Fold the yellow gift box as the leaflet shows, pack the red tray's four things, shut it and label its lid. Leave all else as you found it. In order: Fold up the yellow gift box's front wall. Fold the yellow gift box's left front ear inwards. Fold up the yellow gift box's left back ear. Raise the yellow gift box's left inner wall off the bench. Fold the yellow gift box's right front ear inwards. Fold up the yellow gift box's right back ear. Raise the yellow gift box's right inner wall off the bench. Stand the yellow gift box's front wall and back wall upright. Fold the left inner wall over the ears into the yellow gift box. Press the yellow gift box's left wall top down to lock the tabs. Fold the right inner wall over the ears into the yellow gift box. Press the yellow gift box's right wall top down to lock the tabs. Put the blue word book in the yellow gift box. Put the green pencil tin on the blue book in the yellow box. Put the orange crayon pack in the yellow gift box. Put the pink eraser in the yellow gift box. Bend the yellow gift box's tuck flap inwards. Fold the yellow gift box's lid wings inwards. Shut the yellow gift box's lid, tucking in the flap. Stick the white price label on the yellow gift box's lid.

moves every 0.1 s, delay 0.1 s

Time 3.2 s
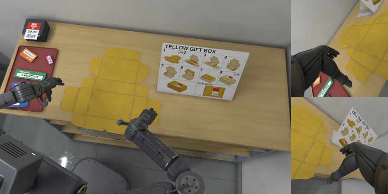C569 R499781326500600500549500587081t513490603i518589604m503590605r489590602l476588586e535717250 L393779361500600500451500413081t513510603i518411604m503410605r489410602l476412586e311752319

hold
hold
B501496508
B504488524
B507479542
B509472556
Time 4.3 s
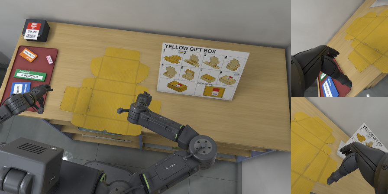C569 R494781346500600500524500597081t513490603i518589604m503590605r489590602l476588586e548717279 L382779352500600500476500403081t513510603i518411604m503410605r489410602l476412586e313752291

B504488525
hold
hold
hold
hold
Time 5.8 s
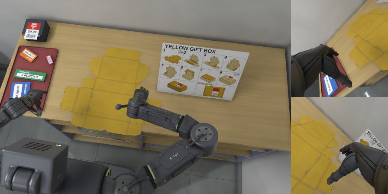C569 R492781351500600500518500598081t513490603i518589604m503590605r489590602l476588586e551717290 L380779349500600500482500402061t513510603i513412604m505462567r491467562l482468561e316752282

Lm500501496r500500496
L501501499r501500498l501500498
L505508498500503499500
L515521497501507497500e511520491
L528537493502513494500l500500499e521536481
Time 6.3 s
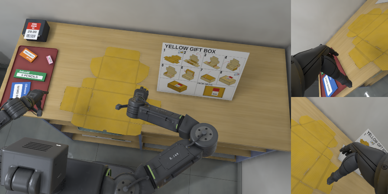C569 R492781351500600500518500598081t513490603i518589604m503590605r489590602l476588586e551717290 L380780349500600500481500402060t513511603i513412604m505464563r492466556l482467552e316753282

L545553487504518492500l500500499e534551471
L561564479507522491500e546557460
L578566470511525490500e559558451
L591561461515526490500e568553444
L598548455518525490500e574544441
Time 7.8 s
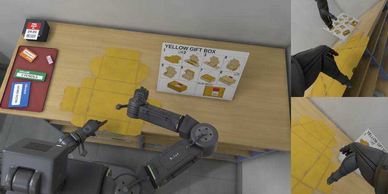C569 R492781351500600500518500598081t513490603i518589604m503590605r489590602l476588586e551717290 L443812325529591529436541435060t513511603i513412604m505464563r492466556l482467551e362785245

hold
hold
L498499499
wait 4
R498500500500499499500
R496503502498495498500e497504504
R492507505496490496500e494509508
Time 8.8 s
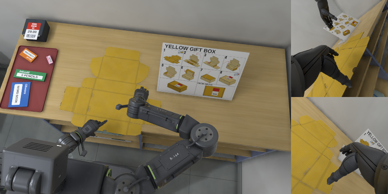C569 R492781351500600500517500598081t513490603i518589604m503590605r489590602l476588586e550717290 L442812325529591529436541435060t513511603i513412604m505464563r492466556l482467551e362785245

R486512509493483495500e490514513
R480516512491476494500e487520516
R473520515490469493500e483527519
R468523516490463494500e479533520
R463526517491460497500e474540520
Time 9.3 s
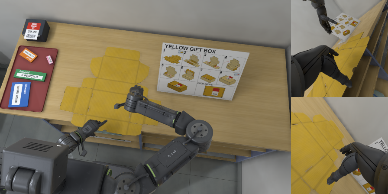C569 R487786354508599491494510599081t513490603i518589604m503590605r489590602l476588586e547722295 L442812325529591529436541435060t513511603i513412604m505464563r492466556l482467551e362785245

R459528518493457500500e472544517
R456528517495457504500e469547514
R455529516498458507500e468548510
R457528514501461510500e468547505
R460528512504465512500e469545501
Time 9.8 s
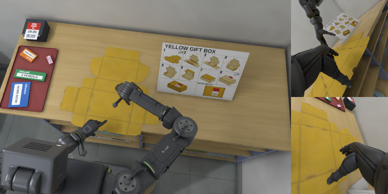C569 R471797362515598487440519578081t513490603i518589604m503590605r489590602l476588586e535739302 L442812325529591529436541435060t513511603i513412604m505464563r492466556l482467551e362785245

R466526510506470512500e471541498
R471523508507476512500e474535496
R478519506506482510500e479528495
R484514504505488508500e484520495
R491509502e490513497
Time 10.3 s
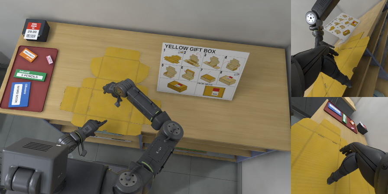C569 R457808367503600497412504547081t513490603i518589604m503590605r489590602l476588586e524755302 L442812325529591529436541435060t513511603i513412604m505464563r492466556l482467551e362785245

R495504500502497503500
hold
hold
hold
hold
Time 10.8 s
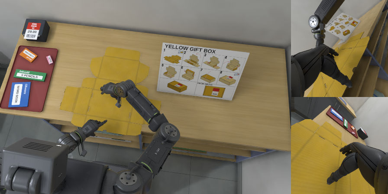C569 R454810368498600500409498542081t513490603i518589604m503590605r489590602l476588586e522759301 L442812325529591529436541435060t513511603i513412604m505464563r492466556l482467551e362785245

hold
hold
R500499498
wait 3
R500511499 L500502499t500498501i500502501
R500524499 L501504499t500493501i500507500
R500533499 L501506499t500490499i500512494
R500534499 L501506499t500488494i500512489
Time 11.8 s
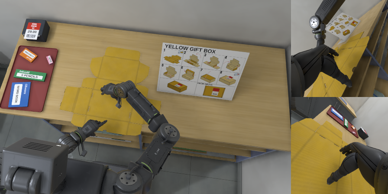C569 R454813367498600500409498542081t513490603i518589604m503590605r489590602l476588586e521760301 L442813325529591529436541435057t513509604i513416605m505464563r492466556l482467551e362785245

R500530499 L501507499i500511487
R500524499 L501507499i500503494
R499515499 L501507499i500503496
R500507499 L501507499t499504490
L501508499t499500488
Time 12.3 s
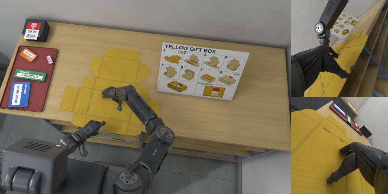C569 R454824368497600501409497542081t513489603i518589604m504590605r489590602l476588586e517764300 L443816325529591529436541435033t514492604i513430593m505464563r492466556l482467551e362785245

L501507500i500501500
Rm500500501 L501505500t500496494
Lt500497497
Lt500496500i501505499m500500499r500500499l500500499
Rt501502501 Lt499500500i500500499m500499500
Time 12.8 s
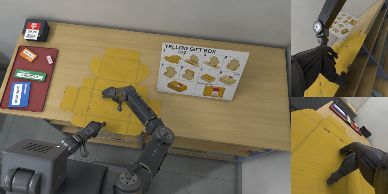C569 R454824367497600501409497542081t512489603i518589604m504589604r489590602l476588586e517764300 L443818324529591529436541435030t513490591i513432591m505464563r492466556l482467551e363785245

Lt500499499i500499500
Rm500501502 Lt500500499
Lr500500501
Lm500501500
R500506499499500498500 L500500501
hold
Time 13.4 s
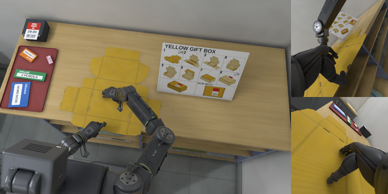C569 R454824367497600502409496542081t513489603i518589604m504590606r489590602l476588586e517764299 L444818324529591529436541435029t513489591i513433591m505463563r492466556l482467550e363785245

hold
L499500501
Rm499501501
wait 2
L499511502
Rm499501500 L500522504
L500529507
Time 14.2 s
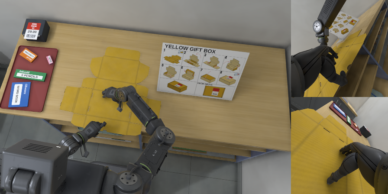C569 R454824367497600502409496542081t513489603i518589604m504590606r489590602l476588586e517764299 L444819325529591529436541435028t513489591i513433591m505464562r492466556l482467550e363785245

L501527510
L502518516
L503506520
L503490521
Rm499500501 L502476519500501500500
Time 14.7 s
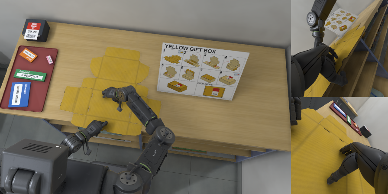C569 R454824367497600502409497542081t513489603i518589604m503590605r489590602l476588586e517764300 L444828329529591529436541435028t513489591i513433591m505464562r492466556l482467550e364787251

L502468517500505500500
L501466518500509501500
Rt502502501 L502468523500515501500t498497499
Rt504502501 L502472528499520501500
Rm502498501 L503479532499523501500t496496498
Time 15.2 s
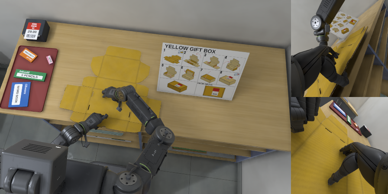C569 R454823368498600502409498542081t509490603i518589604m500592605r489590602l476588586e517764300 L445816337531592526429540442031t516492592i513433591m505464562r492466556l482467550e357788268

Rt506501501m503497501 L502486535499524502500t495496498
Rm503496501 L501494535499523502500t494496498
Rt506500500m504495501 L500501534499521502500
Rt507500500 L499506529499516501500t494498499
Rm504494502 L500509525500512500500
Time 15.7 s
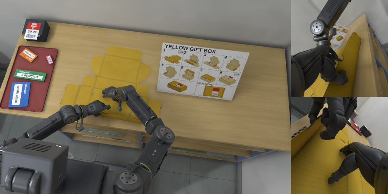C569 R454824368498600502409497542081t511490603i518589604m501592604r489590602l476588586e517764300 L447813349535593514414537466026t514487590i513433591m505464562r492466556l482467550e350778298

Rm504494502 L501511520500509500500t495500499
Rt506501501 L502512517500506500500t496501500
Rm504493502 L501510512500504500500
Rt506501500m503493502 L500505506t497502500
Rm503493502 L499498497
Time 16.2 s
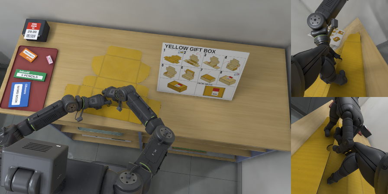C569 R454824368498600502409497542081t512490603i518589604m503592605r489590602l476588586e517764300 L447816356536593510411537475026t513487590i513433591m505464562r492466556l482467550e351775305

Rm502492502 L498491488t495503500
L497487478t495504500
Rt504502501 L495487471
Rt504502501 L494491466t498503500
Rt503503501 L492496467
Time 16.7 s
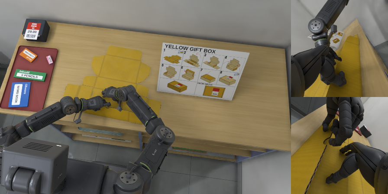C569 R454824368497600502409497542081t515489603i518589604m505590605r489590602l476588586e517764300 L446812349536593510410537475029t510489590i513433591m505464562r492466556l482467550e346775301

Rt502504501m499492502 L483497473500500497500t501501500
L471496481501499495500
Rt501505501m499492502 L456494489502498493500t503499500e457474483
Rm499492502 L446493493502498492500e450462486
Rt501506501 L441492495502498491500e450455488
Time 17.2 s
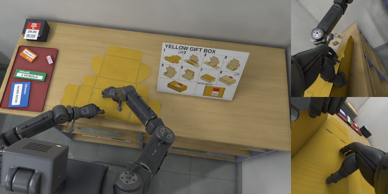C569 R454824368497600502409497542081t515489603i518589604m505591605r489590602l476588586e517764300 L438811341539591511412541475030t511490591i513433591m505464562r492466556l482467550e337771294

Rm499491502 L442493497502497491500t501499500e456459482
Rt501504500m499491502 L450494499502497493500
Rt500503500 L461495499502497494500
Rm499491502 L476497499
Rm499491502 L488498499
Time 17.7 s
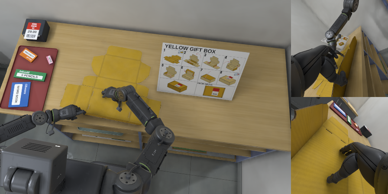C569 R454824368498600502409497542081t514491603i518589604m504590605r489590602l476588586e517763300 L417808340549586515418551474028t513489591i513433591m505464562r492466556l482467550e321758287

Rm499491502
hold
Rt500503500
Rt499503500
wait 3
L502500499
Rt499503501
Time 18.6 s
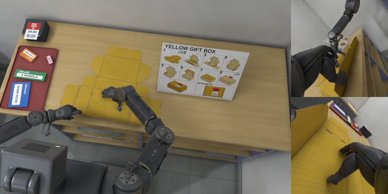C569 R454824368498600502409497542081t514491602i518589604m504590605r489590602l476588586e517763300 L414807340550585516419553473028t513489591i513433591m505464562r492466556l482467550e320758283

hold
Rt498503501m499490502 L501500500
Rm499491502
hold
Rm499491502
Rt498503500 L499504503500501500500
L497514508500503500500
L496519514500504500500
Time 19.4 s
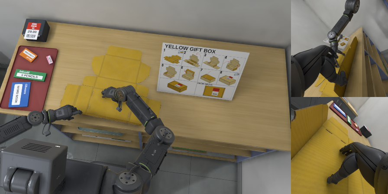C569 R454824367498600502409497542081t513491602i518589604m503590605r489590602l476588586e517763300 L414808340551585516419553474028t513489591i513433591m505464562r492466556l482467550e321759283

Rm499491502 L496517521500505500500
L499508527500505500500
L503498532500506500500
L509492534500507501500e515505531
L517489533500507501500e518505535
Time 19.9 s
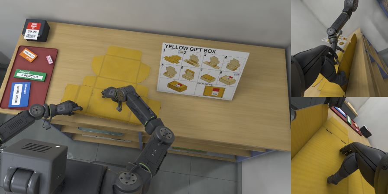C569 R454824367498600502409497542081t513491602i518589604m503590605r489590602l476588586e517763300 L413812348552585513418553479028t513489591i513433591m505464562r492466556l482467550e326765286

L525490529500507501500e521506535
L532491523501507500500e524507531
L537493515501507500500
L540495506500507500500
Rt498503500 L540498496500507500500
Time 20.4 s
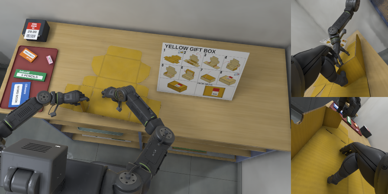C569 R454824367497600502409497542081t513491602i518589604m503590605r489590602l476588586e517764300 L422809359553585507416553488029t513489591i513433591m505464562r492466556l482467550e335767299

L537500485500507500500t499499499
L532503478500506500500
L525504475500506500500
Rm500491502 L518505475500505500500
L512505477500504500500
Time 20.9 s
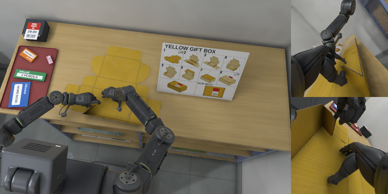C569 R454824367497600502409497542081t513491602i518589604m503590605r489590602l476588586e517764300 L437809352553585502415553496028t512488590i513433591m505464562r492466556l482467550e342771303

L508504481500503500500
L504503488t501501500
Rt497502501 L500500499500500500500
L494496513500498500500
Rm499491502 L486493523500495500500
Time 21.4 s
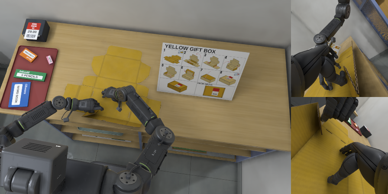C569 R454824368497600502409497542081t513491602i518589604m503590605r489590602l476588586e517764300 L440810347553585501415553499028t513489590i513433591m505464562r492466556l482467550e342772302

L479491527500494500500
L472493525500493500500e487490501
L467495520500493500500
L466497520500492501500
L470496526500492504500
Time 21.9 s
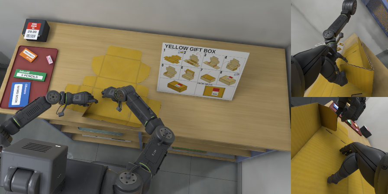C569 R454823368497600502409497542081t513491603i518589604m503589605r489590602l476588586e517764300 L431808356553585504416553493028t513489590i513433591m505464562r492466556l482467550e339769302

L476495538499492507500
L481496551498492511500
L485502559497492513500
Rm500492501 L488513561496492516500
Rt498502500 L490523560496492518500
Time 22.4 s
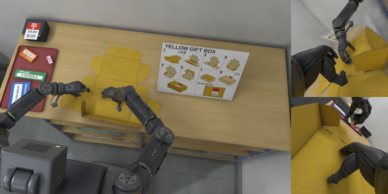C569 R454823367498600502409497542081t513491603i518589604m503589605r489590602l476588586e517764300 L420807372544590508412544482028t513489590i513433591m505464562r492466556l482467550e339764308

L491531557496492519500
L492531552496493518500
Rt498503500 L494527544497494515500
L496520532498496512500
L498512518
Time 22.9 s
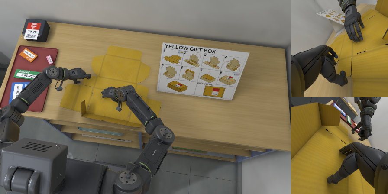C569 R454824368498600501409497542081t513491602i518589604m504590605r489590602l476588586e517764300 L416819396520598505407520470028t513489590i513433591m505464562r492466556l482467550e358761325

Rm499492502
hold
hold
hold
hold
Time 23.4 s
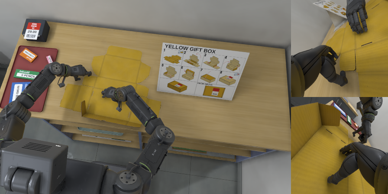C569 R454824367498600501409497542081t513492602i518589604m503590605r489590602l476588586e517764300 L415821399515599505406516469028t513489590i513433591m505464562r492466556l482467550e360760327

hold
hold
hold
Rm500492503
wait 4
Rm499492501
hold
hold
hold
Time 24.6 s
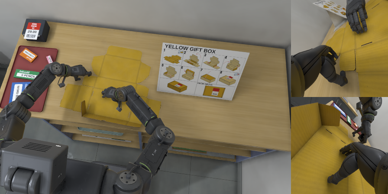C569 R454823368498600502409497542081t513492602i518589604m503590605r489590602l476588586e517764300 L415821399515599505406516469028t513489590i513433591m505464562r492466556l482467550e360760327

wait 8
Rm499491501
hold
hold
L500505500
L501511499
L501516499
Rm500492502 L501516499
L501512499
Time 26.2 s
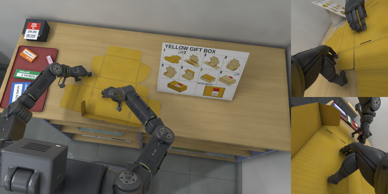C569 R454824368498600501409498542081t513492602i518589604m503590605r489590602l476588586e517763300 L415824399515599505406516469028t513489590i513433591m505464562r492466556l482467550e362761327

L502507499
Rt499502500 L507503498
L512502497
L512499497e502499503
Rm500491503 L509496498
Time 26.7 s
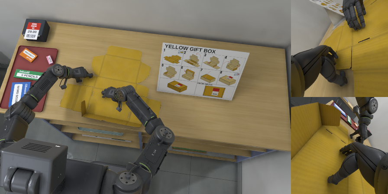C569 R454824367498600502409497542081t513492602i518589604m503590605r489590602l476588586e517764300 L416826399515599505406516469028t512489590i513433591m505464562r492466556l482467550e364762327

Rt499502501 L506490499t501500500
L506483499
Rm499492502 L508479498
L510478498t503498499
L513478497t503497499
